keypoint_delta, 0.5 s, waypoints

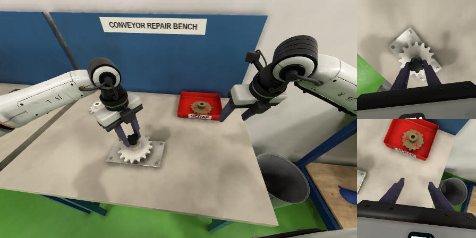R 200 331 340, -3 93 37, 100 0 10, 76. L -175 400 294, 0 100 0, 60 0 80, 40. Base. Head -9 45. Camera 497, 0 71 71, 100 0 0

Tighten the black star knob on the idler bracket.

L500500500513500443487500557 B500500500
